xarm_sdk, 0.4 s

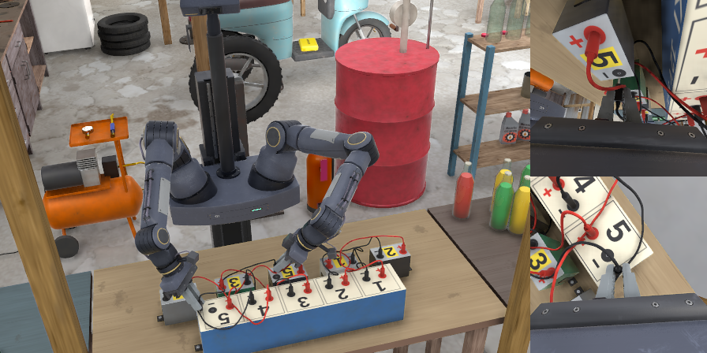R 649 -199 157, 23 40 -89, 87 -50 0, 11. L 530 53 130, -26 -58 -77, 91 -41 1, 11. Base. Camera 1856 -227 1282, -83 16 -53, 22 97 -5
right.set_servo_cartesian([649.0, -199.4, 156.9, 179.9, -27.3, 60.2])
right.set_gripper_position(86)
left.set_servo_cartesian([529.8, 52.7, 130.2, 179.6, 39.3, 65.6])
left.set_gripper_position(86)
base.move(0.0, 0.0, 0.0)

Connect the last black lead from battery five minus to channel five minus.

right.set_servo_cartesian([645.6, -169.2, 159.1, 179.9, -27.2, 60.2])
right.set_gripper_position(1)
left.set_servo_cartesian([529.6, 53.3, 130.3, 179.6, 39.4, 65.6])
left.set_gripper_position(0)
base.move(-0.1, -0.1, 0.0)
